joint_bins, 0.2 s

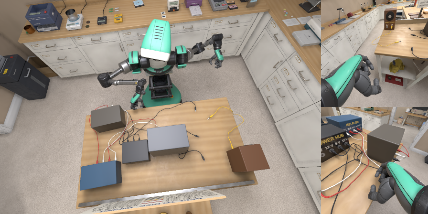R joints 119 56 -82 131 64 -114 149, 519 -202 57, 44 19 -88, 28 -96 -7, 15, tips 17 26 107, 17 68 108, 6 43 74, -10 40 66, -22 39 60. L joints 142 141 -61 132 109 -98 39, 249 452 138, 26 -38 -89, -82 -57 0, 18, tips 17 -24 107, 17 -69 108, 6 -43 74, -10 -40 66, -21 -39 60. Torso joints 101. Base. Camera 1027 -23 1110, -43 0 -90, 10 99 -5

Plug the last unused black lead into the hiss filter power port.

128 129 128 129 128 128 128 39 128 128 128 128 128 128 128 128 128 128 128 128 128 128 128 128 128 129 129 129 127 129 46 128 128 128 128 128 128 128 128 128 128 128 128 128 128 128 128 146 168 128
